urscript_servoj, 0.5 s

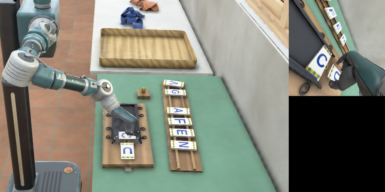R joints 44 99 -71 122 31 -48 46, 413 -474 46, 0 -44 -90, 100 0 0, 38, tips 15 11 125, 15 83 126, 7 44 73, -10 42 64, -22 40 58. Torso joints 690. Base. Camera 312 -1788 1029, 10 86 -51, 99 -8 6
servoj([0.7750, 1.7336, -1.2355, 2.1214, 0.5469, -0.8420, 0.8027])
rq_move(155)
set_thumb([0.015, 0.011, 0.125])
set_index([0.015, 0.083, 0.126])
set_middle([0.007, 0.044, 0.073])
set_ring([-0.010, 0.042, 0.064])
set_little([-0.022, 0.040, 0.058])
set_torso([0.690])
set_base([0.000, 0.000, 0.0000])

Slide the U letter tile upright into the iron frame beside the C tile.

servoj([0.8057, 1.7900, -1.1426, 2.1560, 0.7025, -0.8809, 0.6865])
set_index([0.015, 0.082, 0.126])
set_middle([0.007, 0.044, 0.074])
set_ring([-0.010, 0.040, 0.066])
set_little([-0.022, 0.039, 0.060])
